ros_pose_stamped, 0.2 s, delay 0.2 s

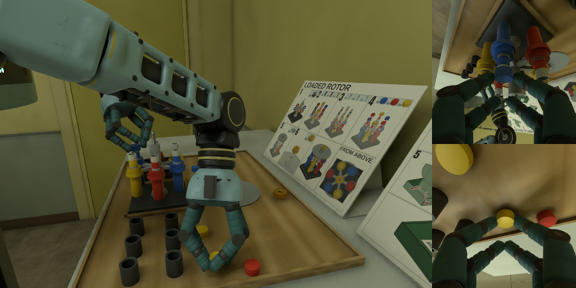R 498 -341 35, -15 -38 -91, 93 -37 0, 18, tips 18 -15 131, 19 19 131, -19 7 128, -19 -7 128. L 380 -69 155, 38 -51 -77, 80 60 0, 23, tips 19 19 131, 19 -20 131, -19 -12 129, -19 12 129. Base. Camera 449 -638 301, 19 94 -28, 98 -21 -3
right_pose: {position: {x: 0.4982, y: -0.3407, z: 0.0352}, orientation: {x: 0.809, y: 0.549, z: -0.173, w: 0.118}}
right_gripper: {position: 0.0183}
right_thumb: {thumb_x: 0.0183, thumb_y: -0.0152, thumb_z: 0.1309}
right_index: {index_x: 0.0186, index_y: 0.0193, index_z: 0.1310}
right_middle: {middle_x: -0.0186, middle_y: 0.0070, middle_z: 0.1279}
right_ring: {ring_x: -0.0186, ring_y: -0.0067, ring_z: 0.1279}
left_pose: {position: {x: 0.3800, y: -0.0692, z: 0.1552}, orientation: {x: 0.422, y: 0.842, z: -0.152, w: 0.301}}
left_gripper: {position: 0.0227}
left_thumb: {thumb_x: 0.0185, thumb_y: 0.0190, thumb_z: 0.1308}
left_index: {index_x: 0.0186, index_y: -0.0199, index_z: 0.1307}
left_middle: {middle_x: -0.0186, middle_y: -0.0123, middle_z: 0.1290}
left_ring: {ring_x: -0.0186, ring_y: 0.0118, ring_z: 0.1290}
base: {forward: 0.0000, left: 0.0000, turn_left: 0.000}

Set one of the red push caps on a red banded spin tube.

right_pose: {position: {x: 0.4750, y: -0.3043, z: 0.1028}, orientation: {x: 0.809, y: 0.549, z: -0.173, w: 0.118}}
right_gripper: {position: 0.0041}
right_thumb: {thumb_x: 0.0183, thumb_y: -0.0112, thumb_z: 0.1299}
right_index: {index_x: 0.0186, index_y: 0.0114, index_z: 0.1293}
right_middle: {middle_x: -0.0186, middle_y: 0.0095, middle_z: 0.1293}
right_ring: {ring_x: -0.0186, ring_y: -0.0092, ring_z: 0.1293}
left_pose: {position: {x: 0.3795, y: -0.0692, z: 0.1694}, orientation: {x: 0.427, y: 0.839, z: -0.154, w: 0.300}}
left_gripper: {position: 0.0282}
left_thumb: {thumb_x: 0.0185, thumb_y: 0.0223, thumb_z: 0.1306}
left_index: {index_x: 0.0186, index_y: -0.0226, index_z: 0.1308}
left_middle: {middle_x: -0.0186, middle_y: -0.0214, middle_z: 0.1300}
left_ring: {ring_x: -0.0186, ring_y: 0.0206, ring_z: 0.1300}
